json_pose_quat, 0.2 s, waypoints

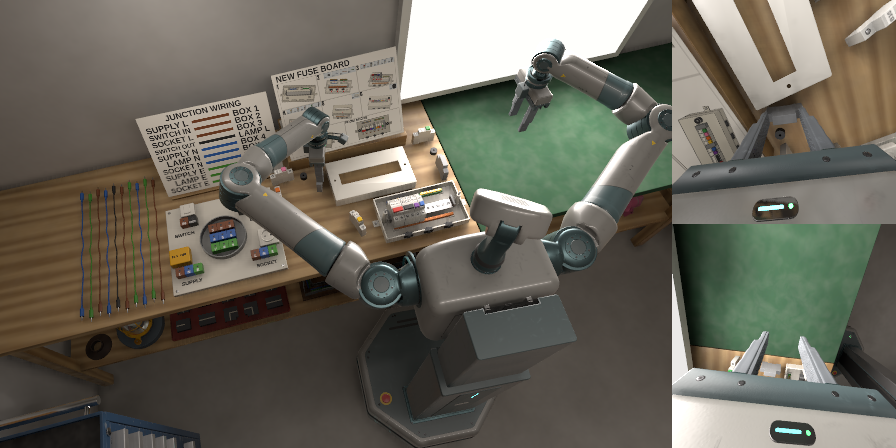R 565 -331 238, 0 -1 -100, -100 -7 0, 56. L 613 308 72, 0 0 -100, -97 22 0, 56. Base. Camera -301 381 1408, 46 -6 -88, -18 -98 -3
{"right": {"position": [0.565, -0.331, 0.238], "rotation": [0.002, 0.731, -0.683, 0.002], "gripper": 0.056}, "left": {"position": [0.613, 0.308, 0.072], "rotation": [0.000, 0.623, -0.782, 0.000], "gripper": 0.056}, "base": [0.000, 0.000, 0.000]}

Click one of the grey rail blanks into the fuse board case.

{"left": {"position": [0.613, 0.307, 0.062], "rotation": [0.001, 0.624, -0.781, 0.000]}}
